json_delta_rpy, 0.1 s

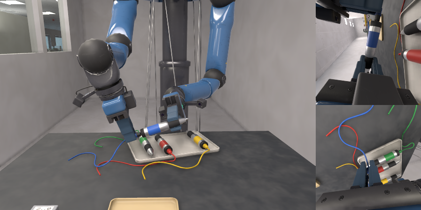R 636 -93 933, -24 26 -93, -96 -21 19, 10. L 612 23 962, 99 3 -10, -10 28 -95, 19. Camera 1213 42 1158, -97 -10 -24, -10 99 -1

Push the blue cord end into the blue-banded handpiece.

{"right": {"position": {"x": -0.7, "y": -0.1, "z": 0.5}, "rotation": {"roll": 0.0, "pitch": 0.0, "yaw": -0.5}, "grip": 0.00}, "left": {"grip": 0.00}}
